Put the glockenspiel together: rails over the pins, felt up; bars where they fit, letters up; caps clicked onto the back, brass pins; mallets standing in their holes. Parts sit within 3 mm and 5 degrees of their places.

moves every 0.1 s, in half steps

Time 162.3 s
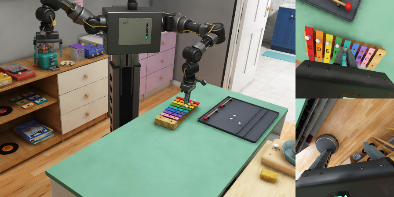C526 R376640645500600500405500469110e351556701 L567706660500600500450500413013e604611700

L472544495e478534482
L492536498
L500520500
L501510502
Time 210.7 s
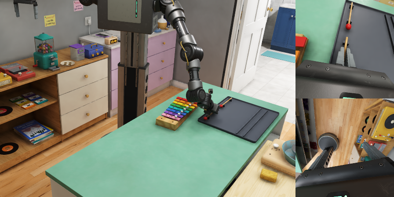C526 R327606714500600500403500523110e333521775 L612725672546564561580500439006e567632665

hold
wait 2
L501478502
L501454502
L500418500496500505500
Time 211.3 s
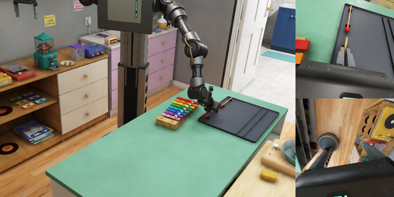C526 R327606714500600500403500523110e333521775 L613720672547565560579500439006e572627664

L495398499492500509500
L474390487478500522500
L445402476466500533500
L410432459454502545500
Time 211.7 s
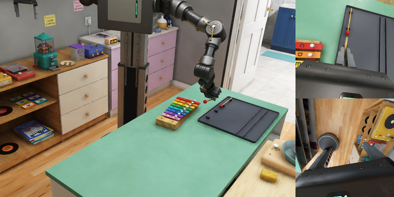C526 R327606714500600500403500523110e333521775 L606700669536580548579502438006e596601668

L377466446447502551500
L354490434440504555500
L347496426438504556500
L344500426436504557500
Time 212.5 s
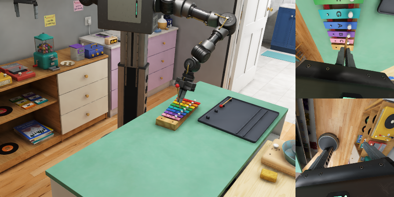C526 R327605715500600500403500523110e333521775 L549697643469590470572502431006e614594688

L362498436449502541500e475554480
L391514447467502526500
L425536465483502514500
L460546482
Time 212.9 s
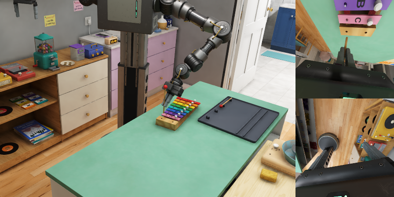C526 R326606714500600500403500523110e333521775 L530701633455577455571500430006e608605683

L484544496
L498528501
L500516500
L500506500
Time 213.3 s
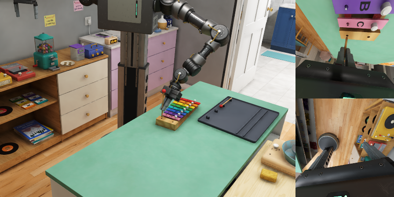C526 R327605714500600500403500523110e333521775 L529705633455577454571500430006e605609681

hold
hold
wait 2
L500502500
L500504500
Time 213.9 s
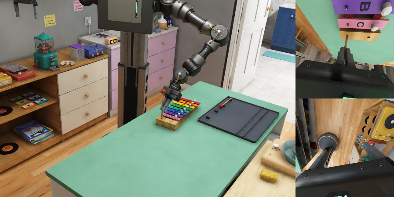C526 R327605714500600500403500523110e333521775 L529706633455577454571500430006e605609681

L500506500
L500508500
L500510500
L500510500
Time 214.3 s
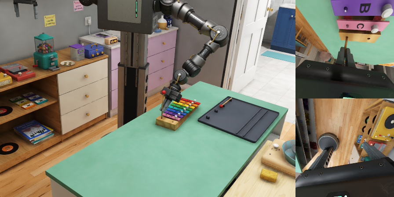C526 R327606714500600500403500523110e333521775 L529707633455577455571500430006e605610681

L500510500
L500510500
hold
hold
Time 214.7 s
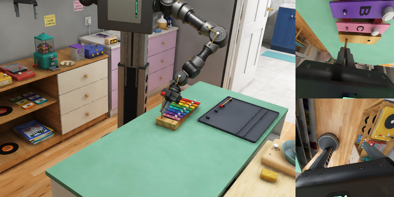C526 R327606714500600500403500523110e333521775 L529709633455577454571500430006e604612680

hold
L501510502
L501520502
L501526502498500501500
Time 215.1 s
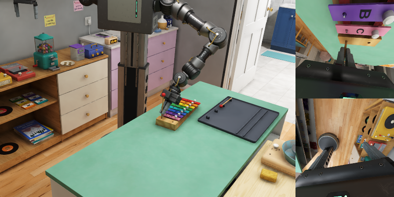C526 R327606714500600500403500523110e333521775 L529711633455576454571500430006e603613680

L503524501
L501520502
L501516502
hold
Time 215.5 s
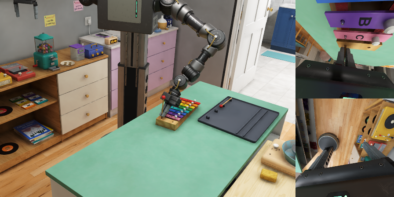C526 R327606714500600500403500523110e333521775 L529715633454576454571500430006e602616681

hold
hold
L501502502503500501518
hold
hold
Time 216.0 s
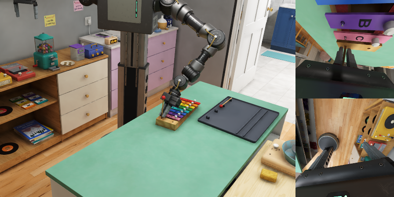C526 R327606714500600500403500523110e333521775 L530715633454576454571501430020e602616681

hold
hold
hold
L510486510
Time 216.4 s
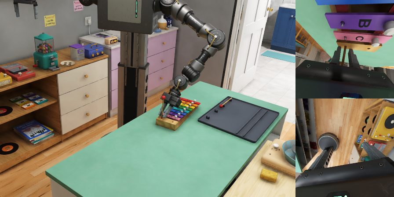C526 R327606714500600500403500523110e333521775 L529715633454576455571501430024e602616680

L526472525498500501506e528472516
L549454541
L569446555502500499500
L594456571508500493500
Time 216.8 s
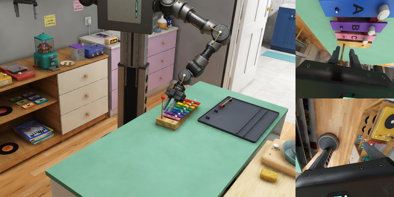C526 R327606714500600500403500523110e333521775 L538708640454576454571501430030e610608687

L613480580515500487500
L624498588530498476500
L631502591543498466500
L636500593552496458500
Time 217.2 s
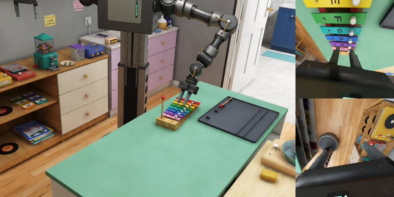C526 R327605714500600500403500523110e333521775 L561705656466589468572502431030e620595698

L636500593556496456500
L638500592555496455500
L639502593556496454500
L640502595555496452500
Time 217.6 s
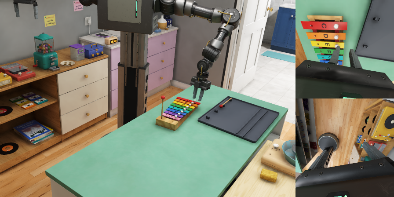C526 R327606714500600500403500523110e333521775 L587705674494600501575505434030e622590701

L640502595555496452500e484510463
L640500595554496450500e477520456
L640498591554496450500
L636500593553498451500
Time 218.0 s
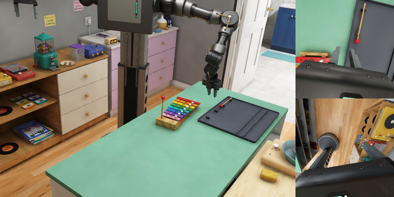C526 R327605714500600500403500523110e333521775 L613705692523590536578504438030e619593695

L633500592551498452500
L629502588542498460500
L616506578530500469500
L587528559519500480500
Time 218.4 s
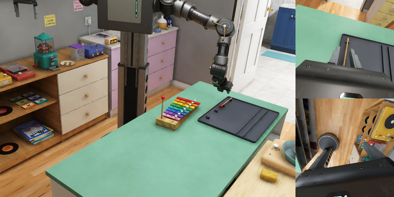C526 R327606714500600500403500523110e333521775 L638706709543568559580501440030e614603690

L552550535
L521552513
L508540502
L501522497
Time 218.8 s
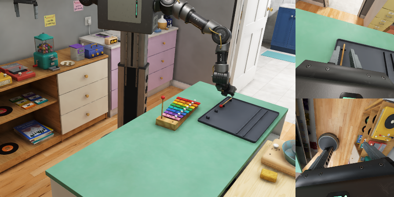C526 R327605714500600500403500523110e333521775 L645714714546564561580500440030e609612688

L499512498
hold
hold
hold
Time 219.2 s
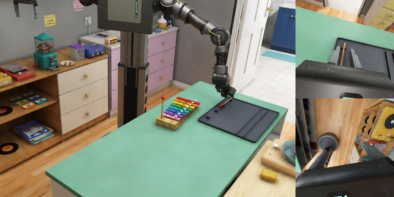C526 R327606714500600500403500523110e333521775 L644716714546564561580500440030e609613688

hold
L500512500
L498526501
L497536499
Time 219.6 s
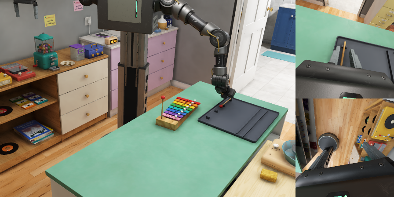C526 R327606714500600500403500523110e333521775 L644719714546564561580500440030e607615688

L497536499
L499530498
L501522502
L500514500
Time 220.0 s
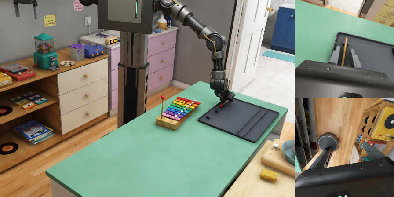C526 R327606714500600500403500523110e333521775 L644724714546564561580500440030e604621687

hold
L500502500
hold
L500500500500502500470
hold
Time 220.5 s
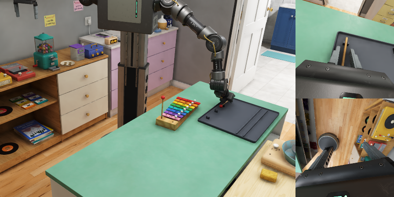C526 R327606714500600500403500523110e333521775 L644725714546564561579500439028e603622687

hold
hold
hold
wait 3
L500480500
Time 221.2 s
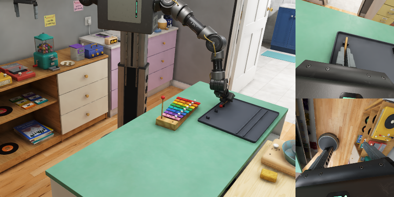C526 R327606714500600500403500523110e333521775 L644725714547564561579500439006e603622687

L500456500
L500420500498500501500
L495398499496498505500
L475388480486498512500
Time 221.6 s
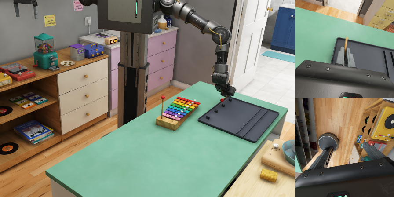C526 R327606714500600500403500523110e333521775 L644712713546566560579500439006e612609690

L447398456478500522500
L417432428468502532500
L396468407464502537500
L384494394460502539500
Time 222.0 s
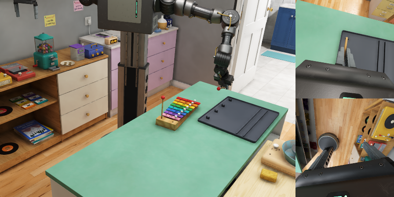C526 R327606715500600500403500523110e333521775 L630698702533583545579502438006e622591701

L381500389458502540500
L380500391456502539500
L378500392456502539500
L377500391454504540500
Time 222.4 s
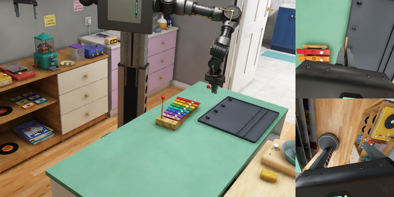C526 R327606714500600500403500523110e333521775 L608698681511597519577504436006e623587704

L376500389455504542500
L379500390454504540500
L376500389454504540500
L379500390453504539500
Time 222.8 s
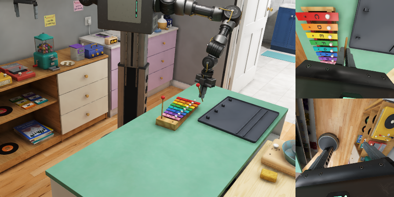C526 R327606714500600500403500523110e333521775 L584697660486598490574504432006e623587703

L378500392455502538500
L380498391455502538500e479532459
L381498393456502537500
L387498396463502528500
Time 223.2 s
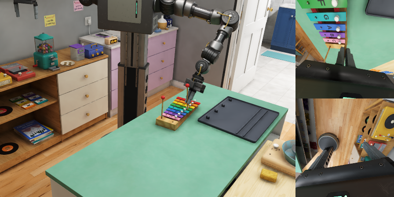C526 R327606714500600500403500523110e333521775 L564697642465588467572502431006e619593696

L397504409474502519500
L420522428485502511500
L448540454
L473544476
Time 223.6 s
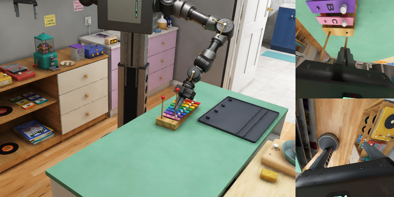C526 R327606714500600500403500523110e333521775 L546701625455577455571500429006e611603686

L489536493
L500522500
L501512502
hold
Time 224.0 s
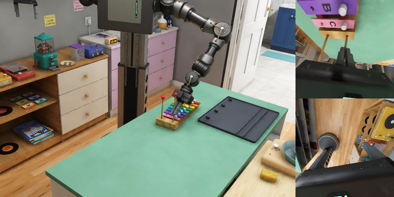C526 R327605714500600500403500523110e333521775 L545706624455577454571500430006e609606684

hold
hold
L500502500
L500506500498498501500
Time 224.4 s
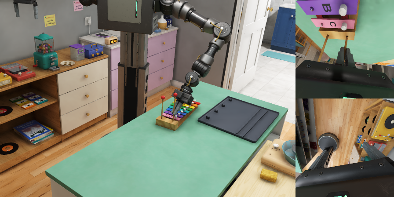C526 R327606714500600500403500523110e333521775 L544706624455577455571500429006e609606684

L500508500
L500510500
L500510500
L501512502
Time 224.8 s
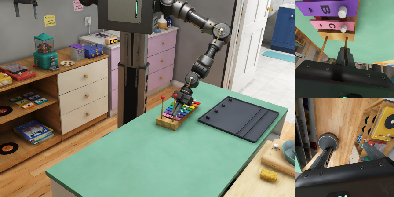C526 R327606714500600500403500523110e333521775 L544708624455576454572500430006e608608684

L500510500
L500510500
hold
hold
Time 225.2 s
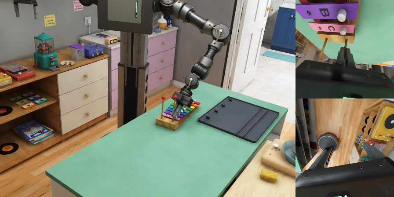C526 R327606714500600500403500523110e333521775 L544710624455576454571500430006e607609684

L500500500
hold
hold
hold
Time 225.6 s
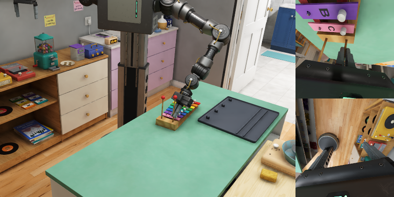C526 R327606714500600500403500523110e333521775 L544710624455576454572500430006e607609684

hold
L501510502
L501518502
L501526502501500502500
L503526501
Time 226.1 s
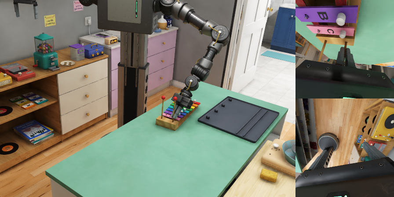C526 R327606714500600500403500523110e333521775 L544713624455576453572500430006e606611683

L503522501
L503514501e492504493
L501508502
hold
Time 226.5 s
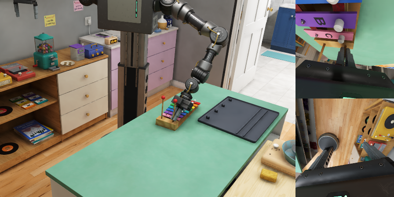C526 R327605714500600500403500523110e333521775 L545715624454576454571500430006e605612683

hold
hold
hold
L501506502502500499518
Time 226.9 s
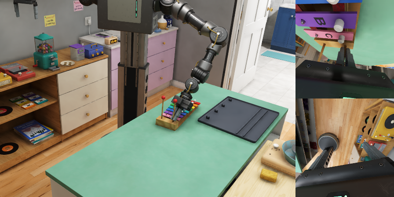C526 R327606714500600500403500523110e333521775 L545715624454576453572500430006e605612683

hold
hold
hold
hold
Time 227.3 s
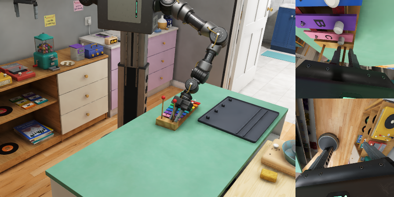C526 R327606714500600500403500523110e333521775 L545716624455576454572501430024e605613682

L500498500
hold
hold
hold
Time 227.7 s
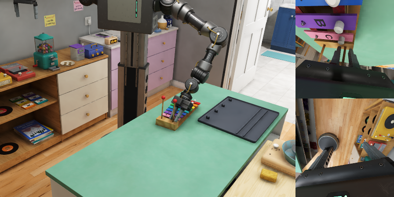C526 R327606714500600500403500523110e333521775 L545716625455576454572500430024e605613682

hold
hold
hold
hold
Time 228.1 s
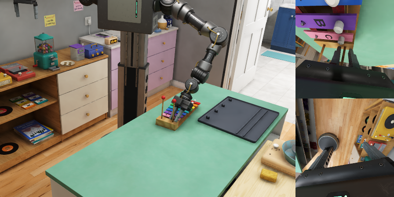C526 R327605714500600500403500523110e333521775 L545716624455576454572501430024e605613682

L511488512
L525476523
L542456541502500496500
L550444552509502492500
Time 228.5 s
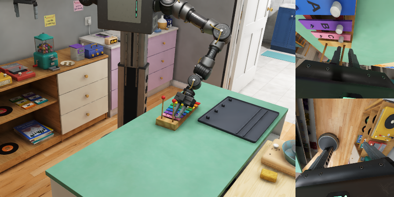C526 R327606714500600500403500523110e333521775 L550710630456578455572500430024e609608686

L555440556516502484500
L551446553522500478500
L544454544524500477500
L537460536521500481500
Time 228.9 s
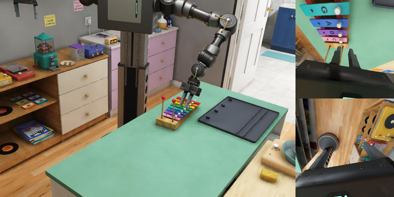C526 R327606714500600500403500523110e333521775 L560700640467588466572500430024e617596693

L527470526515500487500
L519480521
L511490512505500497500
hold
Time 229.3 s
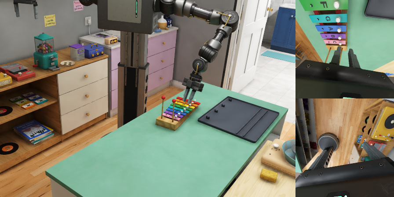C526 R327605714500600500403500523110e333521775 L563696643471591471572501430024e619592695

hold
hold
hold
hold
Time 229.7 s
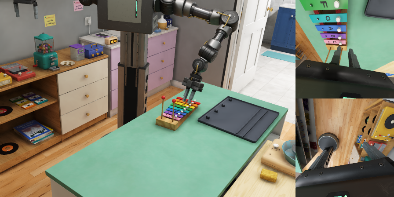C526 R327606714500600500403500523110e333521775 L563697643471591471572501430024e619592695

hold
hold
hold
hold
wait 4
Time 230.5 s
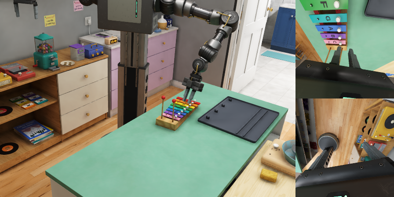C526 R327606714500600500403500523110e333521775 L563697643471591471572501430024e619592695

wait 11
L491508492497500502500
L480518481492500507500
L468532468486500512500
L462538462480500518500
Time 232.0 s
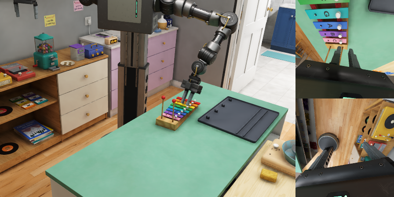C526 R327606714500600500403500523110e333521775 L560700640467589467572500430024e617595693

L457542458477500520500
L458542459477500520500e474548475
L458540459482500517500
L458540459488500511500
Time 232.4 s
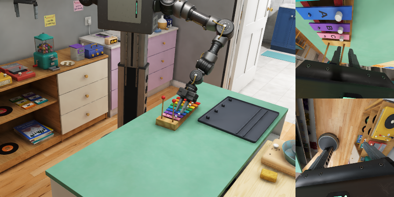C526 R327606714500600500403500523110e333521775 L552708632457579456571500430024e612604688

L463536464
L468532468
L477522476
L485514486
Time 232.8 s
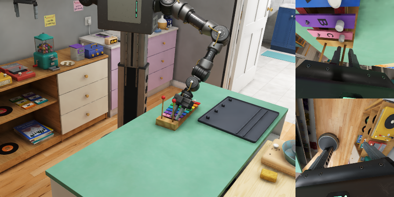C526 R327606714500600500403500523110e333521775 L545714625455577454571500430024e606611683

L493508495
L499504498
hold
hold
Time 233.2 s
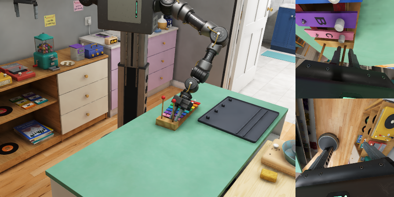C526 R327606714500600500403500523110e333521775 L544715624455577454571500430024e605612682

hold
L500500500500500500476
hold
L500500500
hold
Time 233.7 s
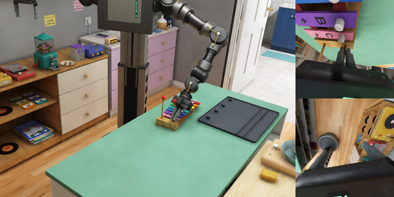C526 R327606714500600500403500523110e333521775 L544715624455577454571500430007e605612682

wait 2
L500498500
L500496500
L500494500498500501500
L501494502497500502500
